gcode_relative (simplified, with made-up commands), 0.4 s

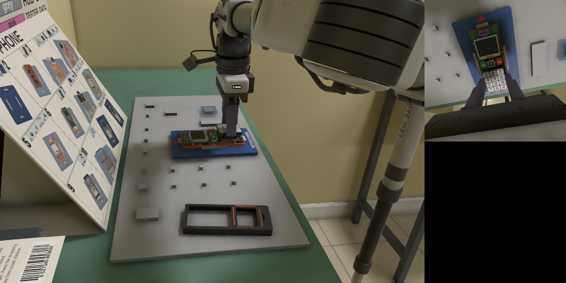R 565 -150 56, 0 0 -100, 0 -100 0, 43. Camera 702 520 381, -13 -87 -47, -99 14 3

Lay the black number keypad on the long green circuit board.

G91 G1 X-0.1 Y0.2 Z-4.6 A-0.3 B0.1 C-0.3 S40.7
